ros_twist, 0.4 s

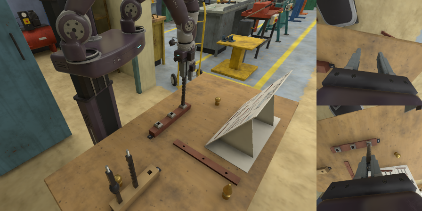R 375 98 238, 1 1 -100, 33 94 1, 14. L 330 342 67, 0 -1 -100, 33 94 -1, 48. Base. Camera 588 -657 629, -35 72 -60, 92 40 -5

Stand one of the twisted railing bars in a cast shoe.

right_twist: {linear: {x: -0.001, y: 0.002, z: -0.025}, angular: {x: 0.00, y: 0.00, z: 0.00}}
right_gripper: {position: 0.000}
left_twist: {linear: {x: 0.000, y: 0.000, z: 0.000}, angular: {x: 0.00, y: 0.00, z: 0.00}}
left_gripper: {position: 0.048}
cmd_vel: {linear: {x: 0.000, y: 0.000}, angular: {z: 0.000}}
